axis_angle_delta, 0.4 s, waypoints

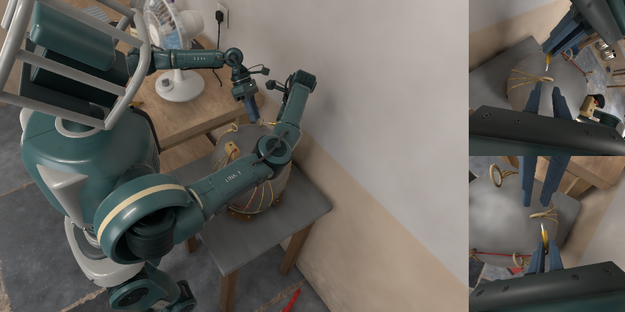R 598 23 319, -4 23 -97, 80 59 11, 10. L 547 96 317, 1 -66 -75, -80 -46 40, 22. Base. Camera -4 -539 1118, 38 51 -77, 83 -56 4

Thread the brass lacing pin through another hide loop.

right position: -0.3 0.2 -0.1; rotation: -0.84 0.45 0.30 0.3; gripper: 0.0
left position: 0.0 0.0 -0.1; rotation: 0.71 -0.45 0.55 0.2
base: 0.0 0.0 0.0
